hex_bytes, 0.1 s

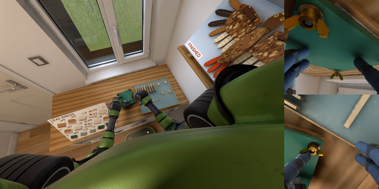R -50 892 348, 3 100 -3, 79 -4 -61, 74, tips 0 -44 146, 12 47 147, -12 47 147. L -180 902 381, 40 77 50, -83 8 55, 74, tips 0 46 145, 12 -44 146, -12 -45 147. Base. Head -20 64. Camera 1771, 0 90 43, 100 0 0

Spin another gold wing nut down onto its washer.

8468468038008008005DC8007F17FA800800800800800800800800800800800800577800800800800800800800800800800800800800800
